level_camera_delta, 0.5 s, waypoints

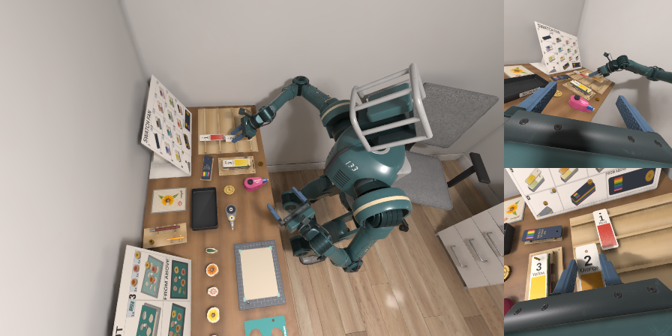R -22 926 802, -70 71 -9, -12 0 99, 41. L 176 818 412, -56 7 83, 82 -9 56, 110. Base. Camera 1004, 6 83 55, 100 -7 0

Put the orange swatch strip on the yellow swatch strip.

R499508385499500501491 L500500500 B500500500
